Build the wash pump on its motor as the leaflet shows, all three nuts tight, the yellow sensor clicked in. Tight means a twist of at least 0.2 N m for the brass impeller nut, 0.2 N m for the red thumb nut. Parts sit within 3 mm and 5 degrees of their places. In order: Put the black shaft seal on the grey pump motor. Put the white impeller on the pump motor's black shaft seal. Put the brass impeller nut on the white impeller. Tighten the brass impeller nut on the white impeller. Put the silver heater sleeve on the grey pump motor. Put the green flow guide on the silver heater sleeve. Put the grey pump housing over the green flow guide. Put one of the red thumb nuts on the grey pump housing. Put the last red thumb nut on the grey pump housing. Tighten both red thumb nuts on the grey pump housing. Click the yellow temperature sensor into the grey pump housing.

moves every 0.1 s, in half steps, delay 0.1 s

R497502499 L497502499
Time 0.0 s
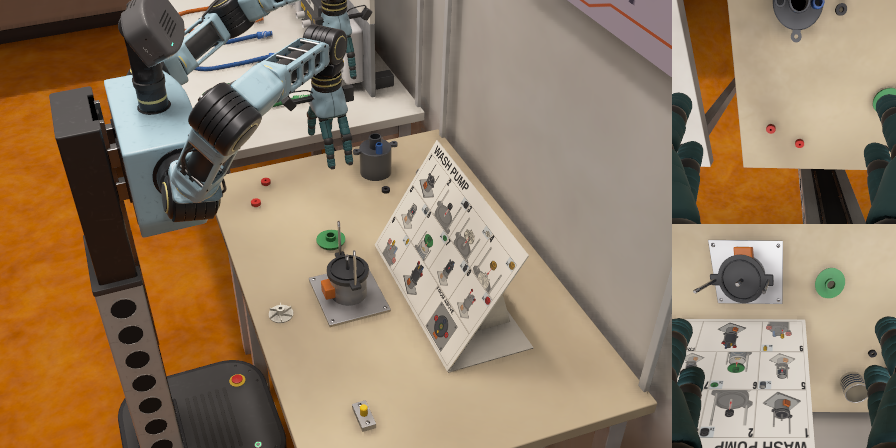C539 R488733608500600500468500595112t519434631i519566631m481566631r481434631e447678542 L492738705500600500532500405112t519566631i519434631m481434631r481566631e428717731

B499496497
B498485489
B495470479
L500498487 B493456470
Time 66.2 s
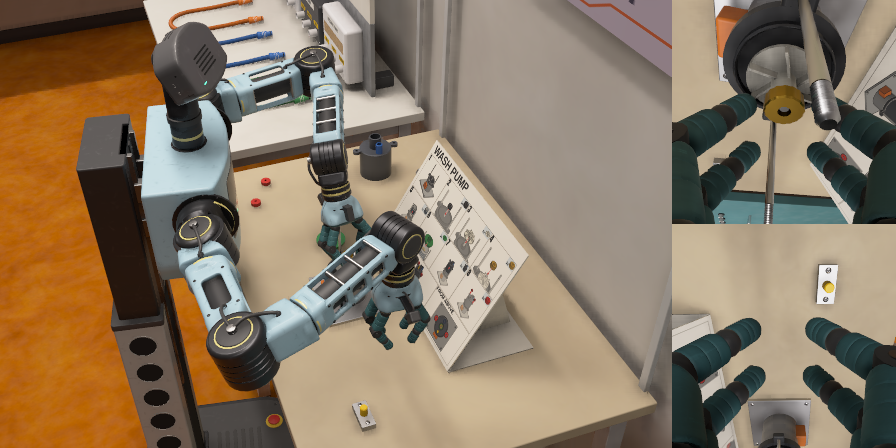C539 R516770510500600500405500470027t519478631i519521631m481521631r481479631e456732466 L496789585517594471586500550034t519525631i519475631m481476631r481524631e480729677

L501502504499466498500
hold
hold
hold
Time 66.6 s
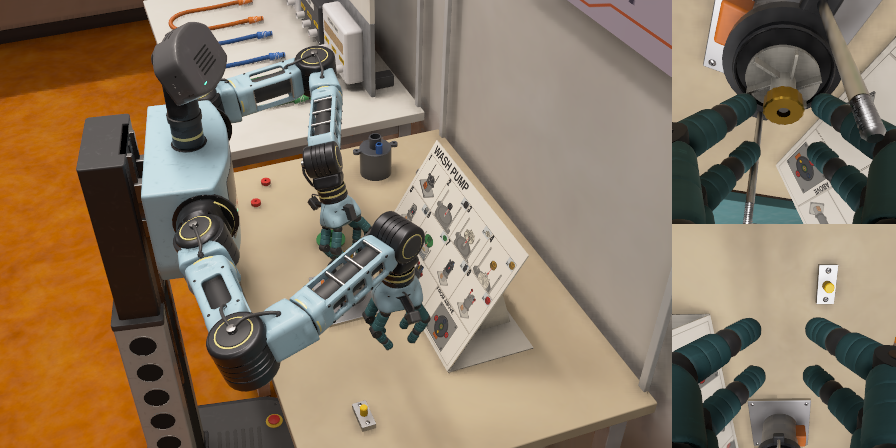C539 R516770510500600500405500470027t519478631i519521631m481521631r481479631e456732466 L497789585524594475573500568034t519525631i519475631m481476631r481524631e480728675

hold
L498502501500502500500t500488500i500511500m500511500r500489500
hold
L499502498501502502500t500497499i500504499m500505499r500496499
Lt500490495i500516493m500515493r500485493
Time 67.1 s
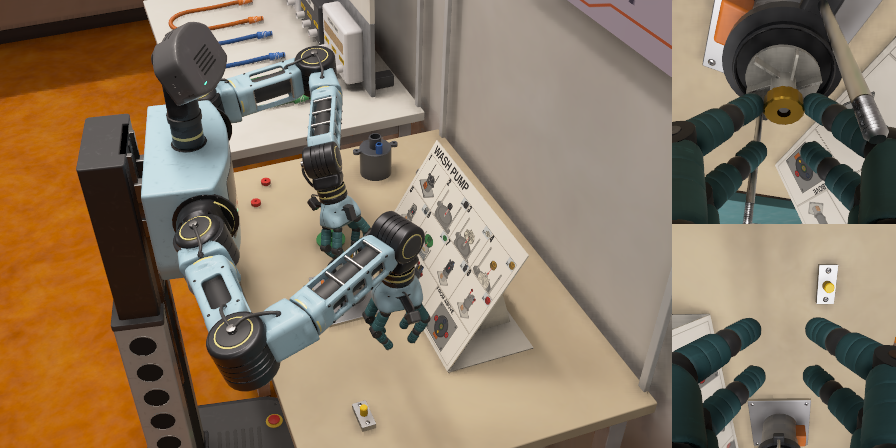C539 R516770510500600500405500470027t519478631i519521631m481521631r481479631e456732466 L497789585524594475573500568022t519518632i519480631m481482631r481518631e480728675

Lt500480489i500531484m500528484r500473484
L498500501500502500500t500473486i500538477m500533478r500467478
L496500499499516498500m500524484r500476484
L495500498499530498500t499474487i500539477m500524484r500475484
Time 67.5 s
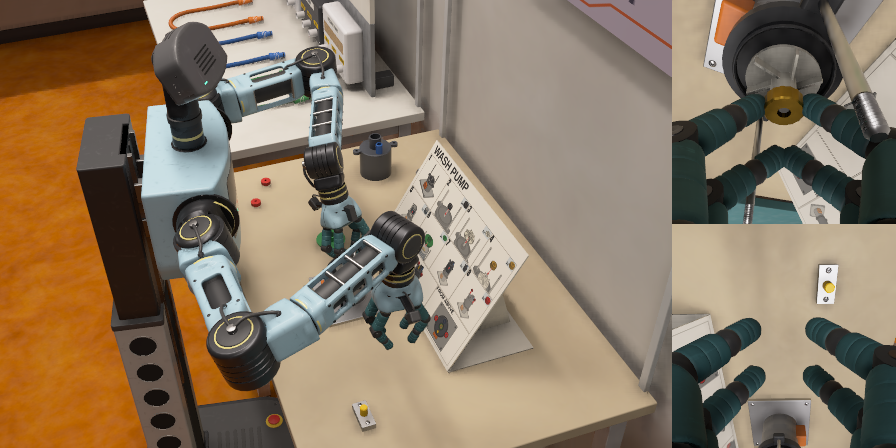C539 R516770510500600500405500470027t519478631i519521631m481521631r481479631e456732466 L497789585523594475574500567019t519517630i519482630m481495626r481505626e480729675

L493500498499542498500i500538476
L495500498500544500500
L496500495500534500500
L500500494
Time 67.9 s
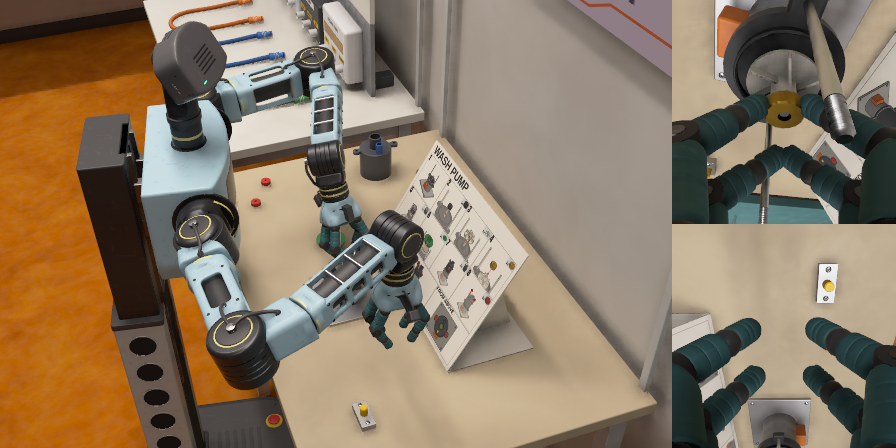C539 R516770510500600500405500470027t519478631i519521631m481521631r481479631e456732466 L496789586518594471586500551016t519516630i519484630m481495626r481505626e480730677

hold
hold
hold
L498500494498518501500
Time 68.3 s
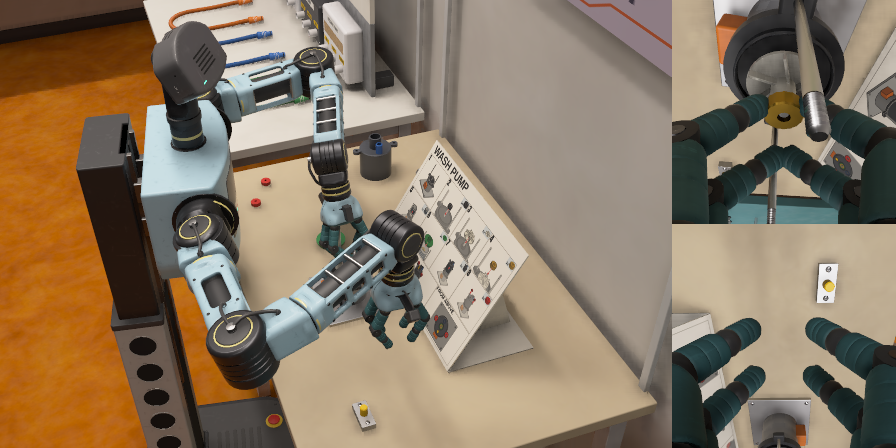C539 R516770510500600500405500470027t519478631i519521631m481521631r481479631e456732466 L496789586515594470590500544016t520516630i519484630m481495626r481505626e479730677

L496500495498534501500
L494500496497546499500e496502508
L494500494499546498500
L495500493499534498500
